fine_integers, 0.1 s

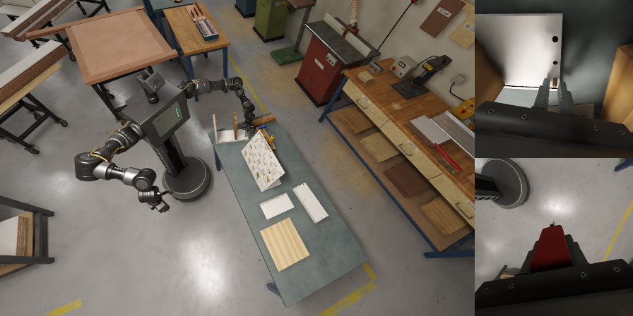R 505 -421 496, -1 1 -100, 99 -15 -1, 42. L 446 524 36, 17 -29 -94, 85 52 0, 16. Base. Camera 965 -432 1575, -26 40 -88, 80 59 4
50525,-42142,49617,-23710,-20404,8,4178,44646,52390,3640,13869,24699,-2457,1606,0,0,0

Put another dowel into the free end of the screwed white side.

50465,-42140,49727,-23713,-20407,-4,3227,44683,52308,6992,14012,24694,-2373,1606,-21,0,-2
